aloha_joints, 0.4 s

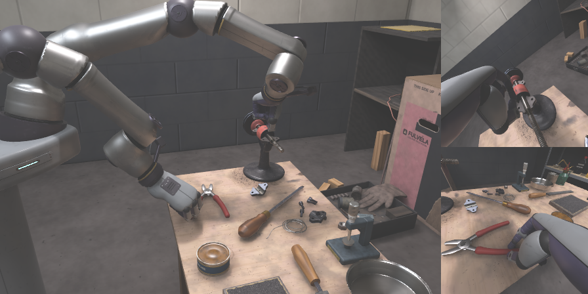R joints -52 90 67 82 -18 -37, 394 351 16, -14 43 -89, 99 14 -8, 0, tips 16 38 136, 23 57 138, 5 32 79, -11 28 71. L joints 34 56 47 120 -88 -56, 428 644 167, -11 11 -99, 78 -60 -15, 0, tips 17 -43 112, 23 -54 114, 5 -32 82, -11 -29 72. Camera 970 -212 558, -59 70 -41, 76 64 -1
[0.593, 0.979, 0.826, 2.100, -1.541, -0.970, 0.00, 0.017, -0.043, 0.112, 0.023, -0.054, 0.114, 0.005, -0.032, 0.082, -0.011, -0.029, 0.072, -0.906, 1.576, 1.167, 1.439, -0.306, -0.654, 0.00, 0.016, 0.038, 0.136, 0.023, 0.057, 0.138, 0.005, 0.032, 0.079, -0.011, 0.028, 0.071]

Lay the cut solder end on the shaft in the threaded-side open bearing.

[0.608, 1.087, 0.593, 2.124, -1.646, -1.012, 0.00, 0.018, -0.045, 0.111, 0.023, -0.051, 0.112, 0.005, -0.032, 0.082, -0.011, -0.028, 0.073, -0.907, 1.579, 1.164, 1.444, -0.307, -0.657, 0.00, 0.031, 0.069, 0.122, 0.021, 0.023, 0.117, 0.005, 0.032, 0.079, -0.011, 0.028, 0.070]
